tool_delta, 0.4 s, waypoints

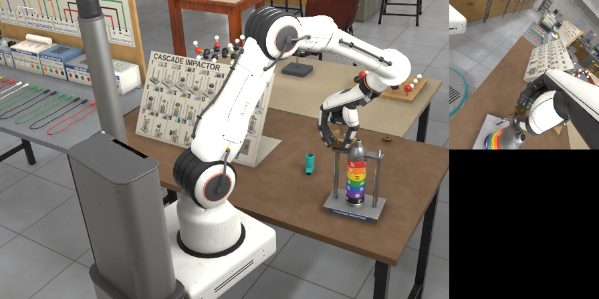R 277 852 1411, 0 100 0, -78 0 62, 22, tips 21 45 177, 34 89 178, 9 88 178, -15 57 94, -31 55 84. Base. Camera 1083, -4 52 85, 100 7 0

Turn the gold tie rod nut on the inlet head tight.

R501500499499500585484t501510497i499495498m500496498r500500495l501501495 B500500500
